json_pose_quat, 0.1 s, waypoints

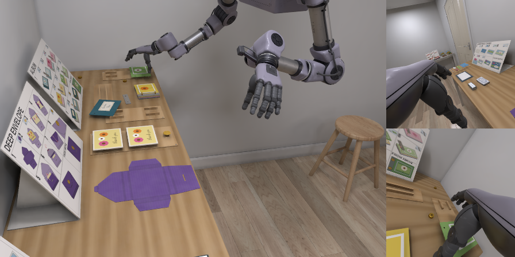R 343 -574 91, 24 -24 -94, 59 -73 33, 96, tips 15 -21 118, 27 114 120, 5 116 120, -17 115 117, -42 110 98. L 329 401 300, 45 18 -87, -30 -89 -34, 96, tips 15 12 123, 26 -105 124, 5 -106 125, -16 -106 122, -40 -102 103. Base. Camera 875 1129 752, -39 -77 -50, -90 44 3
{"right": {"position": [0.343, -0.574, 0.091], "rotation": [0.154, 0.928, 0.332, 0.072], "gripper": 0.096, "thumb": [0.015, -0.021, 0.118], "index": [0.027, 0.114, 0.120], "middle": [0.005, 0.116, 0.120], "ring": [-0.017, 0.115, 0.117], "little": [-0.042, 0.110, 0.098]}, "left": {"position": [0.329, 0.401, 0.300], "rotation": [0.135, -0.950, 0.189, -0.211], "gripper": 0.096, "thumb": [0.015, 0.012, 0.123], "index": [0.026, -0.105, 0.124], "middle": [0.005, -0.106, 0.125], "ring": [-0.016, -0.106, 0.122], "little": [-0.040, -0.102, 0.103]}, "base": [0.000, 0.000, 0.000]}

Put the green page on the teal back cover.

{"right": {"position": [0.327, -0.621, 0.081], "rotation": [0.093, 0.877, 0.470, 0.037], "thumb": [0.015, -0.022, 0.118], "index": [0.027, 0.115, 0.120], "middle": [0.005, 0.115, 0.120], "little": [-0.041, 0.110, 0.098]}, "left": {"rotation": [0.138, -0.950, 0.188, -0.206]}}
